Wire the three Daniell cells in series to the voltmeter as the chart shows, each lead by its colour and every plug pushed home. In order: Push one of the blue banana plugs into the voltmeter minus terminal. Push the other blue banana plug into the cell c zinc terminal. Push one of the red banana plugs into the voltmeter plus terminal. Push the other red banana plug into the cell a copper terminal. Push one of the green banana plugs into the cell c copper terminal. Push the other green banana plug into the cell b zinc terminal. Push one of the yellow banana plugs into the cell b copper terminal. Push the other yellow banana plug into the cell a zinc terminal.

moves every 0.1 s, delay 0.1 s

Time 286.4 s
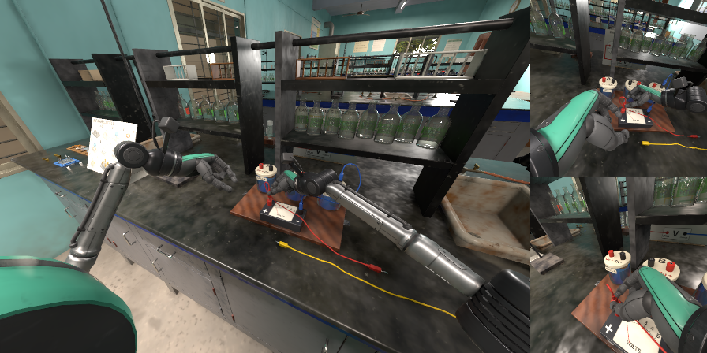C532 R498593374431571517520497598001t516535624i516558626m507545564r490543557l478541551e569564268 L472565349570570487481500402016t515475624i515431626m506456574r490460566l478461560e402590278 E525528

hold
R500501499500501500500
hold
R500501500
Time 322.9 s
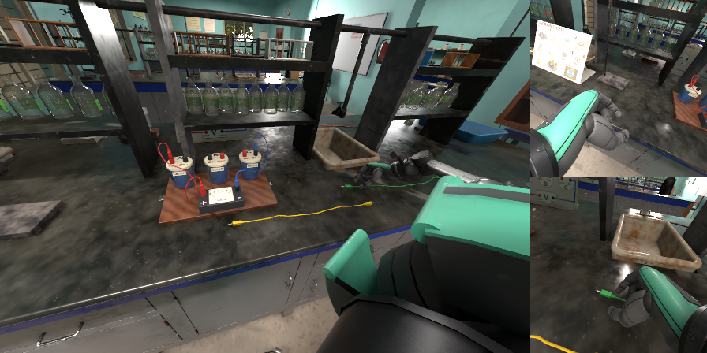C536 R601610394453588495491501600015t515526624i516568626m507543574r490541566l478539560e604547294 L375564256541570558582500443016t515475624i515431626m506456574r490460566l478461560e411589163 E459533

R498501501
R496502502
R495502503
R495502503
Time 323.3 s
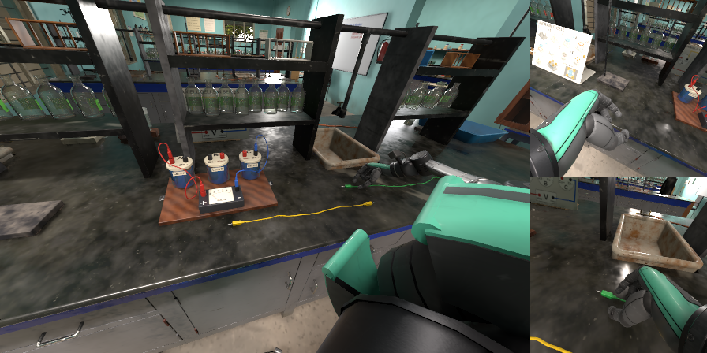C536 R600611394453588495491500600015t515526624i516568626m507543574r490541566l478539560e604547295 L375564256541570558582500443016t515475624i515431626m506456574r490460566l478461560e411589163 E459533

R495502503
R496502502501500500500
R496502503
R496503503
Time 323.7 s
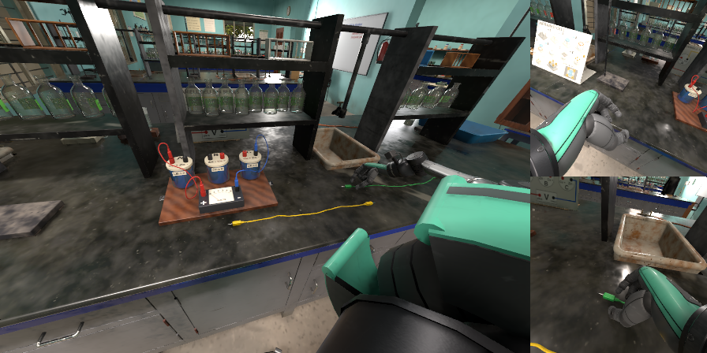C536 R598612395453588496491500600015t515526624i516568626m507543574r490541566l478539560e604547296 L375564256541570558582500443016t515475624i515431626m506456574r490460566l478461560e411589163 E459533

R495502503
R496502502
R495502502
R496503503
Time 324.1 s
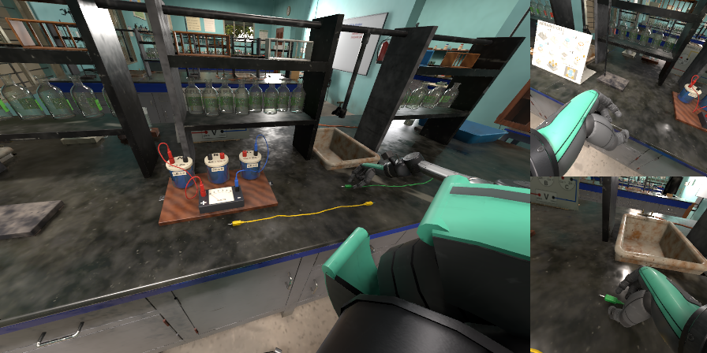C536 R596613396453588496491500600015t515526624i516568626m507543574r490541566l478539560e603548296 L375564256541570558582500443016t515475624i515431626m506456574r490460566l478461560e411589163 E459533

R496502503
R497503503
R498503502
R499503502
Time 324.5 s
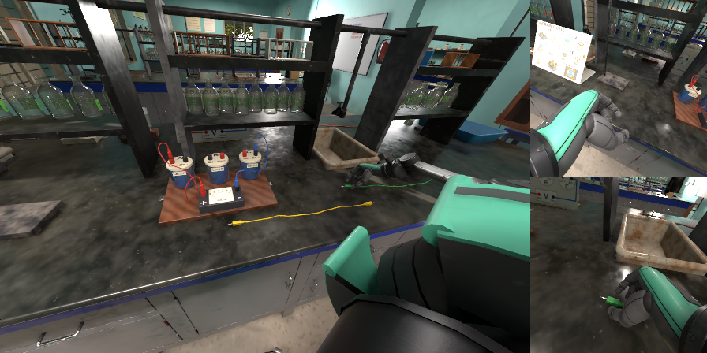C536 R594614398453588496491500600015t515526624i516568626m507543574r490541566l478539560e603548298 L375564256541570558582500443016t515475624i515431626m506456574r490460566l478461560e411589163 E459533

R499504501
R499504501
R499504502
R499504502
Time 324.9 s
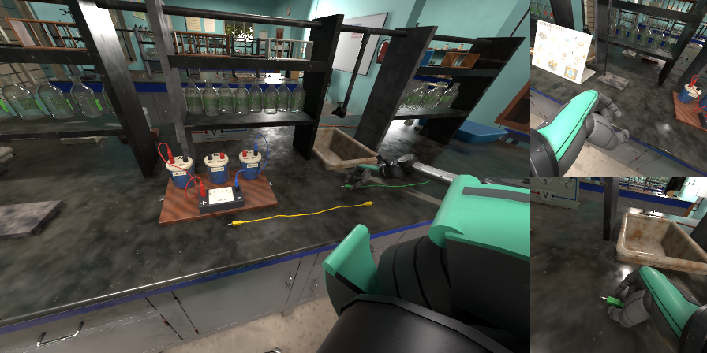C536 R594616398453588496491500600015t515526624i516568626m507543574r490541566l478539560e602548299 L375564256541570558582500443016t515475624i515431626m506456574r490460566l478461560e411589163 E459533

R499503502
R500500499
Rt499501500
hold
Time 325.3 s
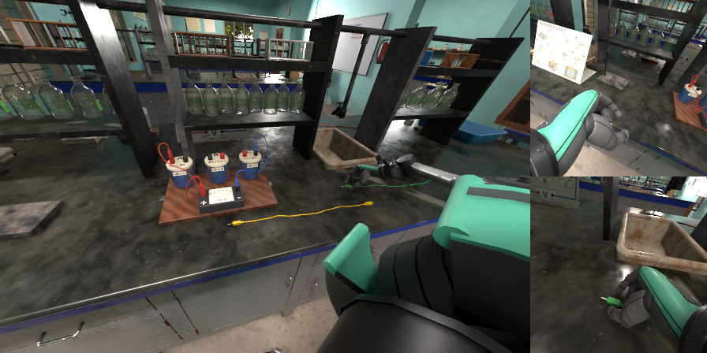C536 R594616399453588496491500600016t516525624i516568626m507543574r490541566l478539560e602548300 L375564256541570558582500443016t515475624i515431626m506456574r490460566l478461560e411589163 E459533

hold
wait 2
Rt500505500i500495500
hold
Ri500494500
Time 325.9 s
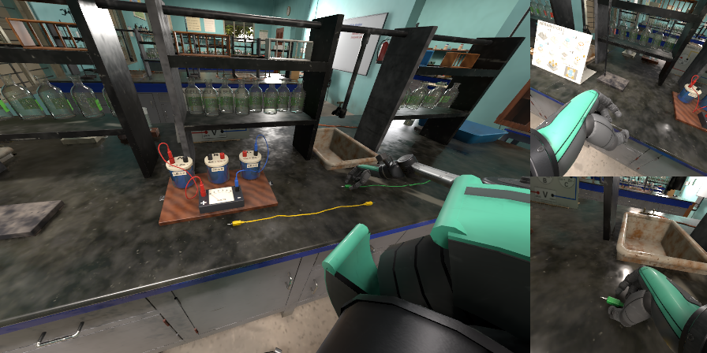C536 R594616398453588496491500600013t516527624i516566626m507543574r490541566l478539560e602548299 L375564256541570558582500443016t515475624i515431626m506456574r490460566l478461560e411589163 E459533

Rt499504500i500494500
Rt499504500i500494500
Rt499505500i500494500
Rt499505500i501494500
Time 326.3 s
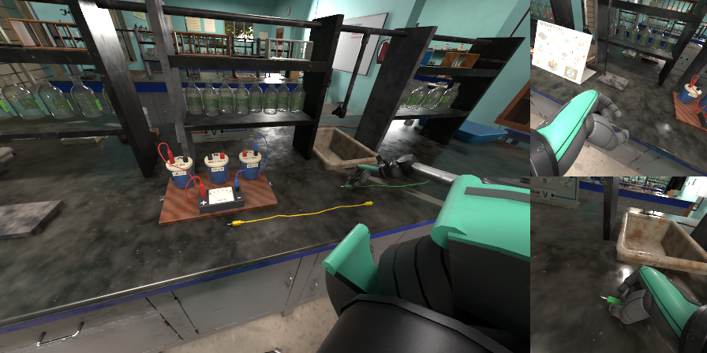C536 R594616398453588496491500600005t516531625i516559626m507543574r490541566l478539560e602548299 L375564256541570558582500443016t515475624i515431626m506456574r490460566l478461560e411589163 E459533

Rt499506500i501493500
Rt500504498i501495498l501500499
Rt500508497i501491496m500500498r500500498l501500498
Rt500513495i502488494m500500497r500500497l501500497
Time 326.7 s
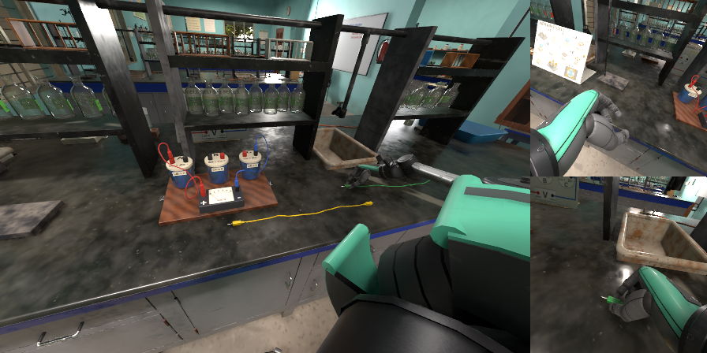C536 R594616398453588496491500600002t516533625i516556626m507543574r490541566l479539559e602548299 L375564256541570558582500443016t515475624i515431626m506456574r490460566l478461560e411589163 E459533

Rt500509497i501492497m500500497
Rt500508498i501494498m500500497r500500497l501500497
Rt500505499i501496499m500500497r500500497
Ri501495499m500500497l500501498
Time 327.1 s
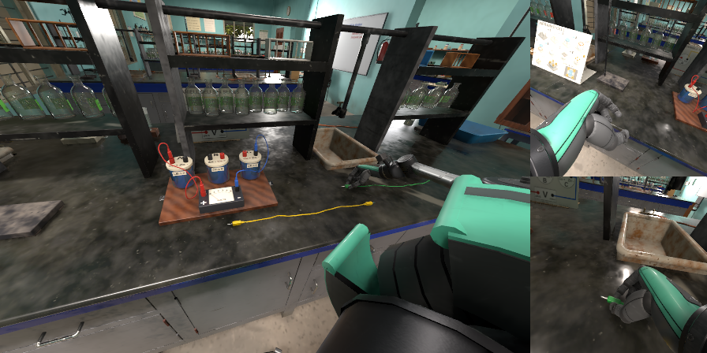C536 R594616398453588496491500600002t516533624i516556625m507543570r490540562l479539556e602548299 L375564256541570558582500443016t515475624i515431626m506456574r490460566l478461560e411589163 E459533

Rr500501498
Rm500501498l500501499
hold
R499498500
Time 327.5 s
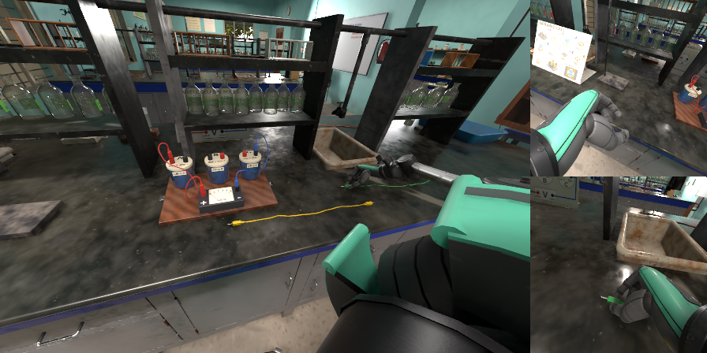C536 R594616398453588496491500600002t516533624i516556626m507544567r490541560l479540554e602548299 L375564256541570558582500443016t515475624i515431626m506456574r490460566l478461560e411589163 E459533

R496488500500499497500
R492475500501499494500
R484461499502499490500t501506498i501494498
R478452499503499487500t501507498i501493497r500501499
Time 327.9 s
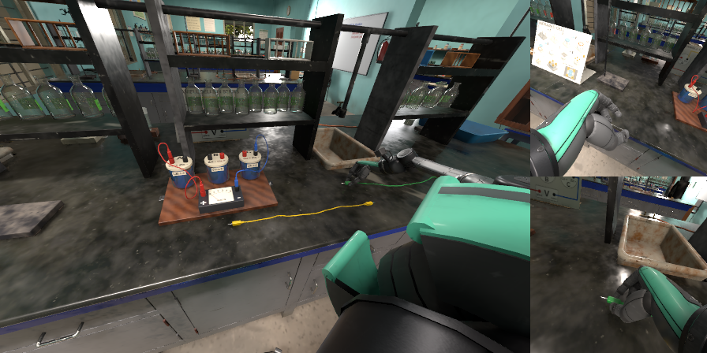C536 R592610398458591496490499600002t515533625i516556626m507544567r490541560l479540554e603546297 L375564256541570558582500443016t515475624i515431626m506456574r490460566l478461560e411589163 E459533

R470451499503498484500t501508498i501492497m500500499r500501498l500501499
R465456500503498482500t501510497i501491497m500500498l500501498e504480491
R461462500503498480500t501511497i501490497m500500497r500501498e501485497
R460466500503498480500t501512497i502489496r500501498l500501498
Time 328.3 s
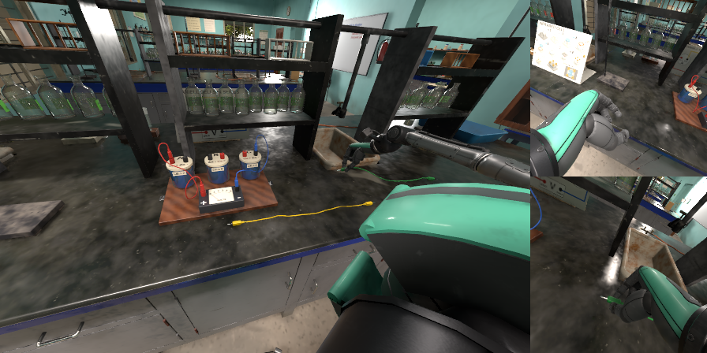C536 R581592398481598500488498599002t516534624i516556626m507545565r490542558l478541552e607537291 L375564256541570558582500443016t515475624i515431626m506456574r490460566l478461560e411589163 E459533

R460470499503498480500
R459473499503498481500i502488496
R459474499503498481500i502489496m500501499
R459476499503499480500
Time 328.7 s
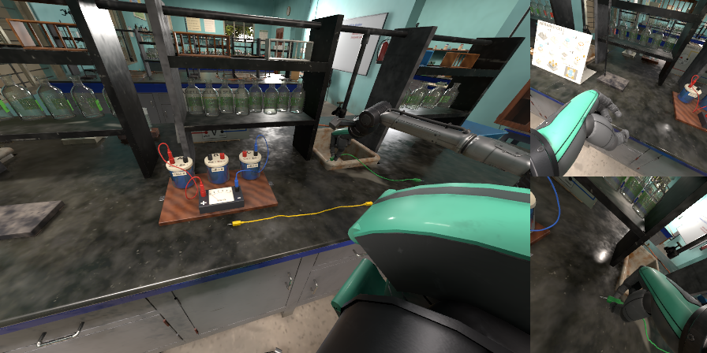C536 R565581398508600505484497599001t516534625i516556626m507545563r490543556l478542551e605533295 L375564256541570558582500443016t515475624i515431626m506456574r490460566l478461560e411589163 E459533

R460479499503499480500
R459481499504498480500
R459482498504498480500
R459484498503498480500
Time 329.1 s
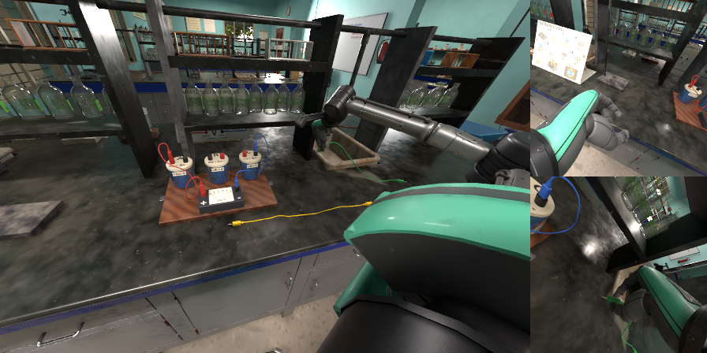C536 R550572398535593510481496598002t516534625i517556626m507546563r490543556l478542551e599533305 L375564256541570558582500443016t515475624i515431626m506456574r490460566l478461560e411589163 E459533

R459487498503499480500
R459488499503499480500
R459489498503498479500
R460489498503498479500
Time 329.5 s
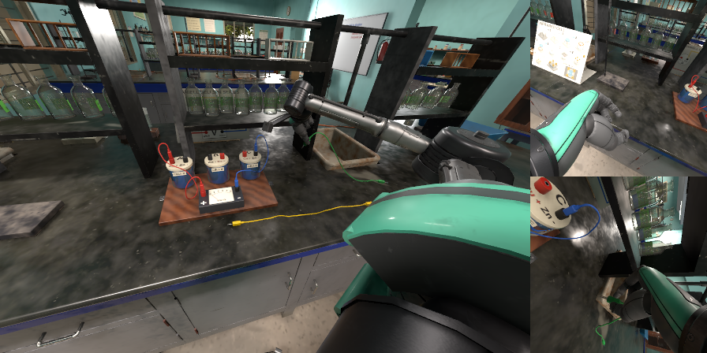C536 R535566397559579516478497598002t516534625i517556626m507546563r490543556l478542551e586537319 L375564256541571558582500443016t515475624i515431626m506456574r490460566l478461560e411589163 E459533

R461491498503498480500t502511496
R462492499503499480500t502510497i501490497e456504522
R468496499503499482500t502508497i501492497
R476499499503499485500t501505498i500495498m500499501
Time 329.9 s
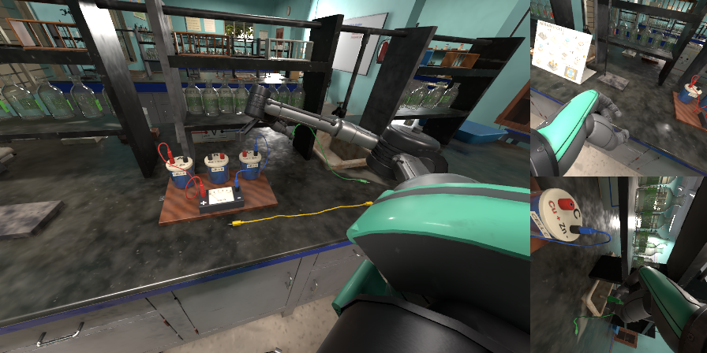C536 R520561397578559520475500597002t516534624i516556626m507546563r490543556l478542551e569540330 L375564256541571558582500443016t515475624i515431626m506456574r490460566l478461560e411589163 E459533

R487505499502499489500t501505499m500499502r500500501l501499502
R495508499501499493500m500499503r500499502
R500507499501499496500r500499502
hold
